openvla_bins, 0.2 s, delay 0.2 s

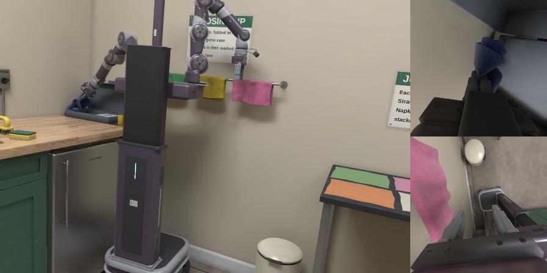R 183 -319 1810, -9 98 18, -35 14 -93, 60. L -879 -273 2350, -72 54 43, 54 83 -15, 10. Base. Camera 1270, 9 -98 -18

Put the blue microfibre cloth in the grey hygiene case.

128 128 128 128 128 128 164 138 136 124 127 128 126 14 128 128 128
